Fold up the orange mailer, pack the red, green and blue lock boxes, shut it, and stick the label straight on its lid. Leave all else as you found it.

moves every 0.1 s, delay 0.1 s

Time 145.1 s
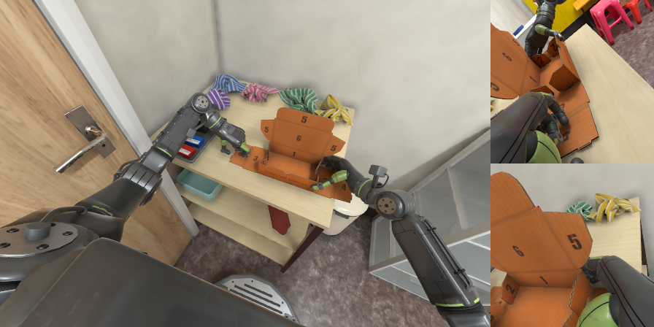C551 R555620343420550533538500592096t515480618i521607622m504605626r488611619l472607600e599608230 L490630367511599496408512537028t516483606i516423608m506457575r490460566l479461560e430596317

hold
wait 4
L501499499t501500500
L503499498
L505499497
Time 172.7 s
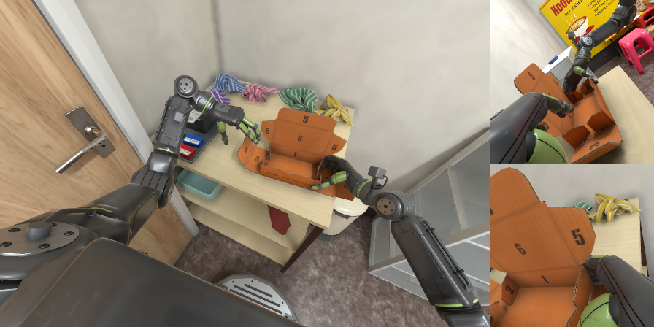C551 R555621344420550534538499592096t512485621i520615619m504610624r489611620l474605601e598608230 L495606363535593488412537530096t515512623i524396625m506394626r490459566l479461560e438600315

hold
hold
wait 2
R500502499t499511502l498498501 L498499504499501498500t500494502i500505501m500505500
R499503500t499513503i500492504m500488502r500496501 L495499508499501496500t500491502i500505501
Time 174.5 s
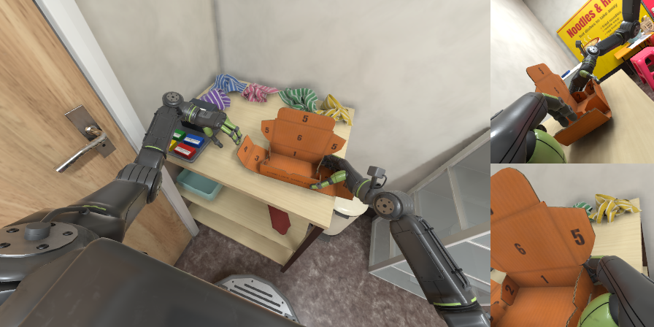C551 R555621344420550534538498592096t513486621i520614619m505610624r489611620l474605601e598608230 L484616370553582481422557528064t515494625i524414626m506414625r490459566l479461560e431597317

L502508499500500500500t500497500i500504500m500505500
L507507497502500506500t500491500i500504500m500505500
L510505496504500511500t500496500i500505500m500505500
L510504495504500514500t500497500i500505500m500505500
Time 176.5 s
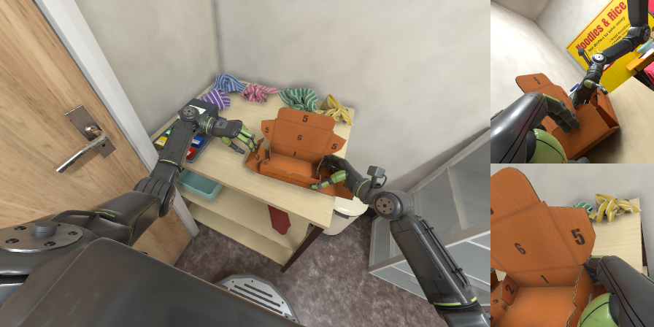C551 R555621344420550534538498592096t512486621i520614619m505610624r489611620l475604602e598608230 L502617362566573484433567531039t515480625i523427625m506424626r491460566l479461559e439605310

L514500491508500495500i501498500
L513500492507500497500
L512499492506500498500
L512498492506500498500t500502500i501497500m500498500
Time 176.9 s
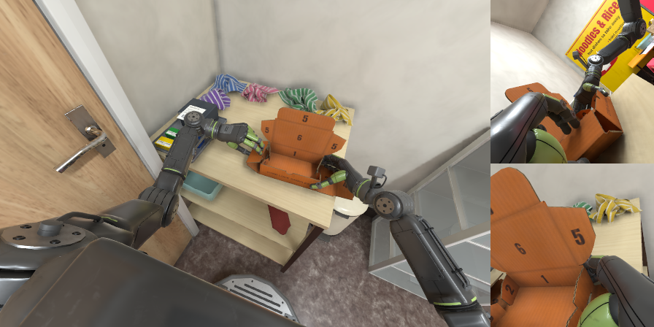C551 R555621344420550534538499592096t512486621i520614619m505610624r489611620l475604602e598608231 L508617359571570492437568539040t515481625i524426625m506426625r491460566l479461559e441609306

L514498492507500499500i500497500
L516497491507500500500t500502499i500496500m500498500
L516497491506500499500t500500499i500498500
L515498492505500499500t500497500i500499500m500501500
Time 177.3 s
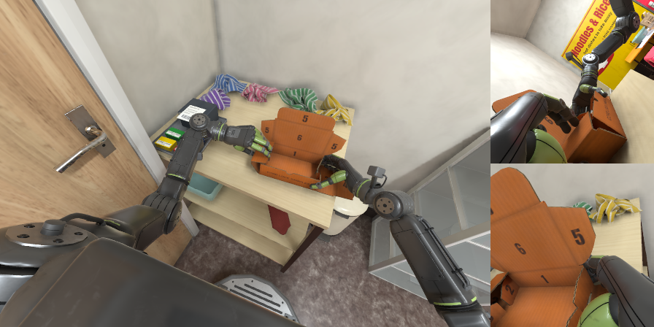C551 R555621344420550534538499592096t512486621i520614619m505610624r489611620l475604602e598608231 L514615356572569499438564545047t515485624i524422625m506424625r491460566l479461559e443612303

L511501494507498504500t501489499i499505499m500504499r500500499l500500499
L507504495509496508500r499500498l500499498
L505507496509495510500r500500497
L505508497508495510500i500506500r500500497l500499498
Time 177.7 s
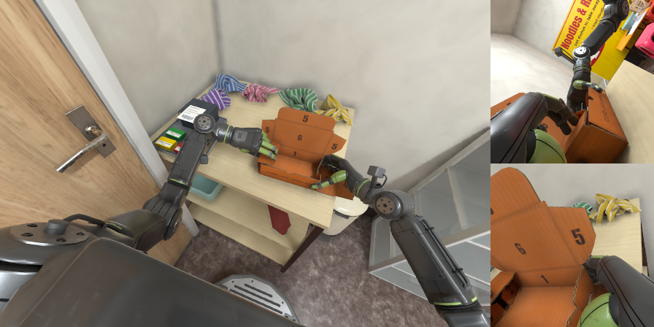C551 R555621344420550534538499592096t512486621i520614619m505610624r489611620l475603603e598608231 L517617355565575512430552549043t513483624i523422625m506428624r490459564l478460558e442614300

L505508499504495512500t503490500i500507500m500501500r500500497l500500498
L505507500500494514500l500500498
L504505500498496509500t503494500r500499498
L503504500499499503500
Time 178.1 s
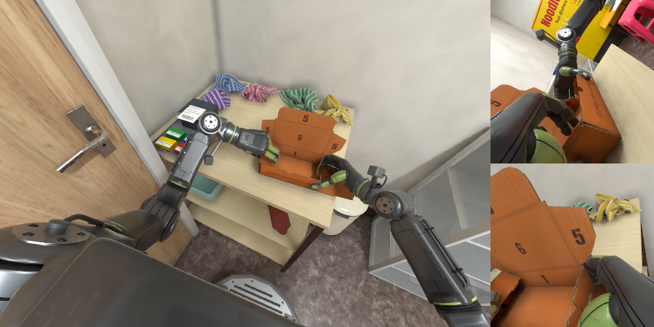C551 R555621344420550534538499592096t512486621i520614618m505610624r489611619l475603603e598608231 L518619355550584519419538545038t514480624i524426625m506429624r490459561l478460555e441613301

Lt503494499i500502500l501500499
Lr500499499
Rl497498502 Li499501500m500499500r500499498l500499498
Lt502496500
R500502499t497507502i500495502m500493501r500497501l498499501 L501504497499499503500t502497500i499500500m500498501
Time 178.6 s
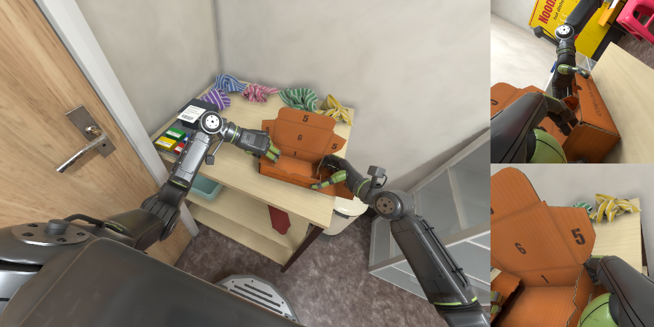C551 R555621344420550534538499592096t512486621i520614618m505610624r489611619l475603603e598608231 L518619355550584519419538545038t514480624i523426625m506428624r490458559l478459554e441613301

R499501500t500501500i500499500m500499500r500499500l500501500 L501507494499497510500i500501500
R499499500t500498499i500502499m500502499r500502499l500502499 L501509493500496514500t503493499i500502500m500501500r500501501l501501501
Rt500497498i500504497m500504498r500504497l500500499 L501507496500496512500r500501502
Rt500493496i500509493m500507494r500509494l499510493 L500505498500496510500t503490499i500505499m500504499
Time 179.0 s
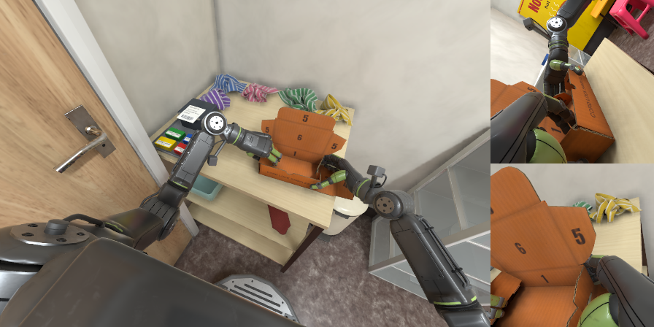C551 R555621344420550533538499592096t512483620i520616617m505612623r489613619l476604602e598608231 L518622354537590522413526541038t514480624i523425625m506428625r490458559l479460554e440613301

Rt503489494i500510492m500510492r499508494l497516488 L500504499500497509500t502489499i500506499m500504499l500500501
R506498497t507490494i501508494m499507494r499506496l497514489 L500504500501497510500t502490499i500507499m500505499
R519494492t507494497i501502499l498508492 L500505501501496512500t502490498i500508499m500505499
R526492490t501511507i500490508m500488508r499488508l500489509 L499504501501496512500t502490498i500508499m500506499
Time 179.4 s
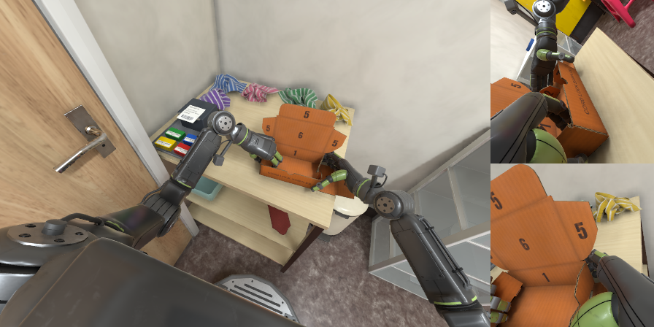C551 R557620343420550533538500592096t516471614i521627609m504622616r488621612l472618591e600606229 L517624354522594524408512537028t515474624i523429625m506431624r490459560l479460555e441611304

R521494491t498529510i500489509m500488508l500489509 L499503501500497510500t502489498i499508499m500506499
R512497495t497525508i500488509m500488508r500487507l500489509 L497503502499498506500t502488497i499508498m499506498
R504498498t499512503i500488507m500488503r500487503l500488507 L496502502498499503500t502487497i499509498m499507498
Rt500491498i500487507m500488502r500488501l500490506 L495501502497500502500t502486496i499509498m499507498
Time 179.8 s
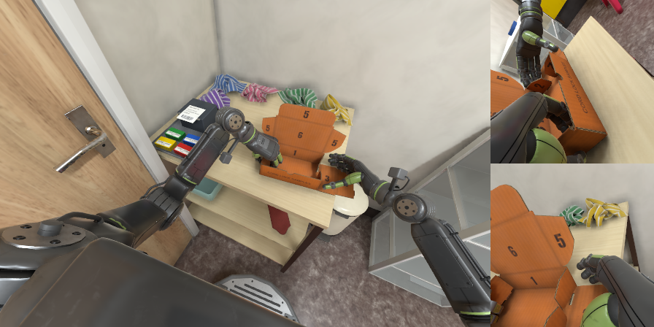C551 R565618341420550533538500592096t515496624i521614619m504609624r487608621l472605602e603604227 L516624354509596526406500534022t515471623i523433625m506434624r490459559l479460555e442609307

Rt500490499i500488505m500489501r500487500 L495500502496500501500t503485496i499510498m500508498
Rt500496500i500489503m500488500r500488500l501492503 L495499502495500501500t503483495i499510497r499500501
Rt500509502i500490501m500489500r500495500l500495502 L496498502495500501500t504481494i499511497m500509497l500500499
Rt500514502i500489500m500495500r500495500l500496501 L497498501496500501500t504479494m500509497
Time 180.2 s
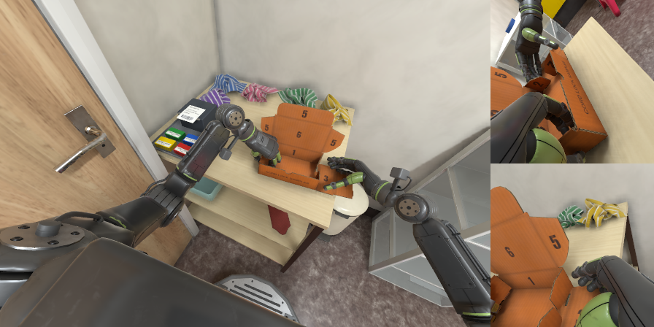C551 R565618340420550533538500592092t515489623i521598626m504592625r487591621l473591608e603604226 L515624355507598520406500534020t514471624i523435625m506436624r490458559l478460555e443607308

Rt500513501i500490500m500496500 Lt504478493i499511497m499510497r500499500
R499500499t500510500i500497500m500498500 Lt505477492m499510496
R499502499t500502500i500497500 Lt505476492i498511497m499511496l501499499
R499503499t500502500 Lt505475491i498513496m500512495r500501500
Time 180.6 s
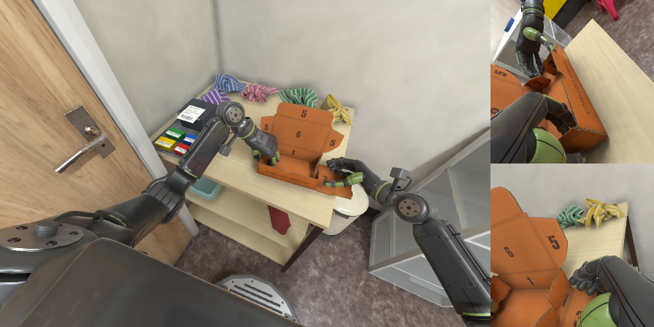C551 R565619340420550533538500592068t515505625i521589626m504587625r488588621l474586610e603604226 L515624355506598518406500534018t514469624i524436625m506437624r490457559l478460554e443607309

Rt500500499i500501500m500499500 Lt504474491r500501499
Rt500513500i500496500m500496500 Lt504473490i498513496m499513495
R499500500t501528497i500487499m500492499 Lt504472489i498513495m499513494r500500499
Rt502533495i500482499m500492499
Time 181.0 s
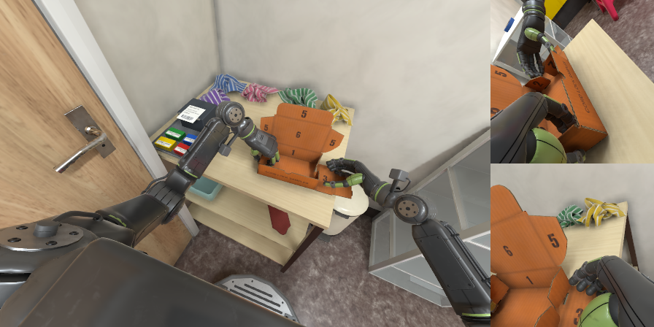C551 R565619340420550533538500592058t515512625i521585626m504585625r488588621l475586610e603604226 L515624355506598518406500534016t515468624i523437625m506438625r490458558l479459553e443607309

Rt500489500i500505500m500504500 Lt505471488i498514495m500513494l500500499
Rl497503499 Lt505470487i498514495m499514493
Rl496504499 Lt505469487i498515495r500500499
Lt505468486m499515493
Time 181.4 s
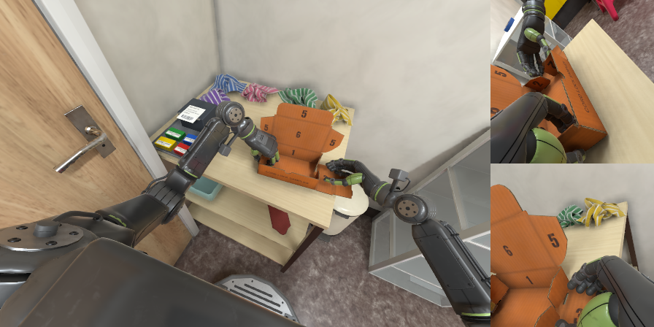C551 R565619340420550534538499592059t515511625i521585626m504586625r488588621l475586610e603604226 L515624355506598518406500534015t515468624i523438624m506438624r490458558l478459552e443607309

Rl495504499 Lt505468485i498516494m500515492
Rl495505499
Rl495505498 Lt505467484i498517493m499516491r500500499l500499499
Rl494505498
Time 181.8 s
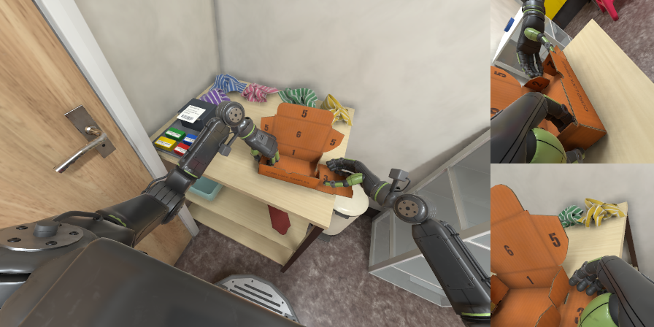C551 R565619340420550534538499592065t515507625i521587626m504587625r488588621l474590609e603604226 L515624355506598518406500534013t515466623i523438625m507439624r490457557l478459552e443607309

Rl495502499
Rl495500499
Rl495500500
Rl495499500 L499498500500499498500
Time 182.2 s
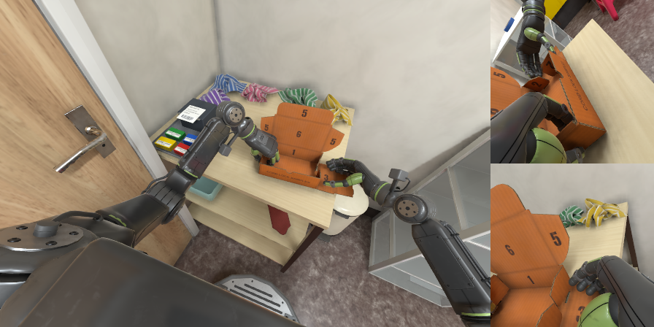C551 R565619340420550534538499592065t515506625i521587626m504587625r488588621l473592607e603604226 L515624355506598518406500534012t515466623i523438625m507439624r490457556l478458551e444607309

Rl495499501 L497498500500498493500
L496497500501499489500
Rl495498501 L495497500501501487500
Rl495498501 L495498500501502487500
